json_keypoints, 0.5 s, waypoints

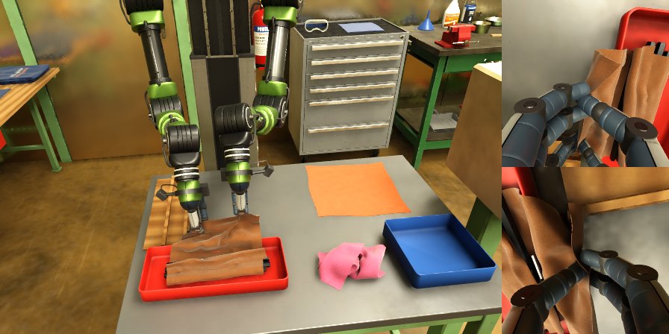R 627 -14 910, -3 10 -99, -100 -4 3, 0, tips 0 -5 146, 12 4 146, -12 3 148. L 617 94 955, -4 -1 -100, 99 12 -4, 0, tips 0 1 144, 12 -4 147, -12 -2 146. Base. Camera 1353 162 1560, -84 -4 -54, -3 100 -4
{"right": {"points": [630.6, -26.2, 1029.6, 636.7, -13.3, 910.0, 616.7, -14.2, 910.6], "thumb": [0.0, -4.6, 145.8], "index": [11.5, 4.2, 146.5], "middle": [-11.5, 3.3, 147.8]}, "left": {"points": [621.5, 95.1, 1074.6, 626.8, 95.4, 954.3, 607.0, 93.1, 955.1], "thumb": [0.0, 0.7, 144.0], "index": [11.5, -4.4, 147.3], "middle": [-11.5, -1.6, 145.8]}, "base": [0.0, 0.0, 0.000]}

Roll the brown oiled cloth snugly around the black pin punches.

{"right": {"points": [635.8, -26.3, 1043.8, 642.7, -14.6, 924.2, 622.7, -15.5, 924.6], "thumb": [0.0, 20.2, 130.7], "index": [11.5, -14.4, 136.9], "middle": [-11.5, -18.4, 136.1]}, "left": {"points": [626.0, 95.7, 1081.8, 633.0, 96.5, 961.6, 613.1, 94.2, 962.1], "thumb": [0.0, -19.9, 130.8], "index": [11.5, 15.2, 136.9], "middle": [-11.5, 14.8, 136.4]}, "base": [0.0, -0.2, 0.000]}
